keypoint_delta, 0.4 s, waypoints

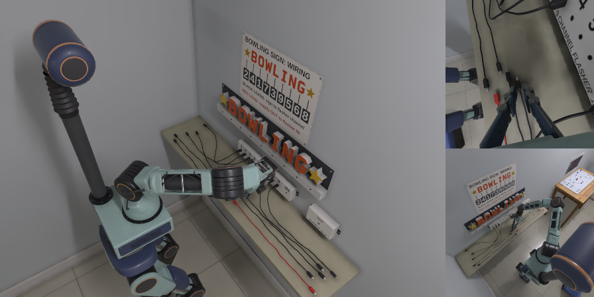R 114 1179 954, -21 93 29, 83 0 56, 18. Base. Camera 1205, 0 68 73, 100 -1 0

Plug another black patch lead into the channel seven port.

R495502510 B500500500
